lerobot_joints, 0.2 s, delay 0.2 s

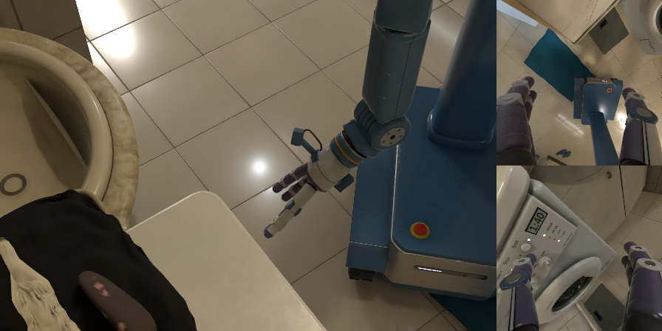R joints 101 9 99 51 48 132, 534 -417 759, 38 -62 -68, -87 2 -50, 126, tips 0 -75 145, 12 74 147, -12 74 147. L joints 129 0 99 0 -29 90, 547 224 888, 0 0 -100, 0 -100 0, 126, tips 0 75 145, 12 -74 147, -12 -74 147. Torso joints 753. Camera 1151 -347 1736, -58 -11 -81, -18 98 -1
{"right_j1.pos": 100.6, "right_j2.pos": 8.6, "right_j3.pos": 99.3, "right_j4.pos": 51.1, "right_j5.pos": 48.1, "right_j6.pos": 131.8, "right_grip.pos": 100, "right_thumb_x.pos": 0.0, "right_thumb_y.pos": -75.0, "right_thumb_z.pos": 145.2, "right_index_x.pos": 11.5, "right_index_y.pos": 73.7, "right_index_z.pos": 146.7, "right_middle_x.pos": -11.5, "right_middle_y.pos": 73.7, "right_middle_z.pos": 146.7, "left_j1.pos": 128.6, "left_j2.pos": 0.0, "left_j3.pos": 98.7, "left_j4.pos": 0.1, "left_j5.pos": -28.8, "left_j6.pos": 89.9, "left_grip.pos": 100, "left_thumb_x.pos": 0.0, "left_thumb_y.pos": 75.2, "left_thumb_z.pos": 145.4, "left_index_x.pos": 11.5, "left_index_y.pos": -74.1, "left_index_z.pos": 146.5, "left_middle_x.pos": -11.5, "left_middle_y.pos": -74.1, "left_middle_z.pos": 146.5, "t1.pos": 752.7}

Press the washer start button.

{"right_j1.pos": 102.5, "right_j2.pos": -1.7, "right_j3.pos": 111.1, "right_j4.pos": 53.5, "right_j5.pos": 52.1, "right_j6.pos": 143.8, "right_grip.pos": 100, "right_thumb_x.pos": 0.0, "right_thumb_y.pos": -75.3, "right_thumb_z.pos": 145.1, "right_index_x.pos": 11.5, "right_index_y.pos": 73.6, "right_index_z.pos": 146.8, "right_middle_x.pos": -11.5, "right_middle_y.pos": 73.6, "right_middle_z.pos": 146.8, "left_j1.pos": 128.6, "left_j2.pos": -0.1, "left_j3.pos": 98.7, "left_j4.pos": 0.1, "left_j5.pos": -28.9, "left_j6.pos": 89.9, "left_grip.pos": 100, "left_thumb_x.pos": 0.0, "left_thumb_y.pos": 75.2, "left_thumb_z.pos": 145.4, "left_index_x.pos": 11.5, "left_index_y.pos": -74.1, "left_index_z.pos": 146.5, "left_middle_x.pos": -11.5, "left_middle_y.pos": -74.1, "left_middle_z.pos": 146.5, "t1.pos": 752.7}
